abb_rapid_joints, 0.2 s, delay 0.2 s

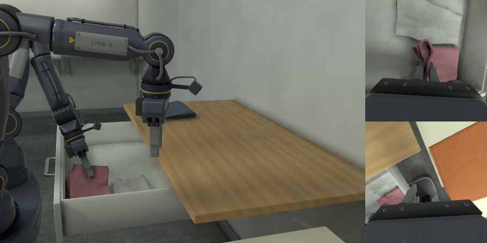R joints -39 20 -50 80 -4 84 12, 460 -284 1052, 0 0 -100, -34 -94 0, 50. L joints 23 18 16 143 -110 -1 101, 335 156 806, 32 -38 -87, -1 -92 40, 12. Torso joints 435. Base. Camera 267 -1079 1354, 29 91 -28, 95 -30 3
T_ROB_R: MoveAbsJ [-39.2,20.5,-50.0,79.6,-4.2,83.8,11.8], vmax, fine, tool0;
T_ROB_R: g_MoveTo 49.8;
T_ROB_L: MoveAbsJ [23.4,18.5,16.0,143.4,-109.9,-1.3,101.2], vmax, fine, tool0;
T_ROB_L: g_MoveTo 11.6;
Set_torso [434.9];
Set_base [0.0,0.0,0.0];

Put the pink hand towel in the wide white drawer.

T_ROB_R: MoveAbsJ [-39.2,20.4,-50.0,79.6,-4.2,83.8,11.8], vmax, fine, tool0;
T_ROB_L: MoveAbsJ [13.6,22.0,-4.4,138.9,-120.3,-12.5,105.1], vmax, fine, tool0;
T_ROB_L: g_MoveTo 7.6;
Set_base [-0.2,0.0,0.0];
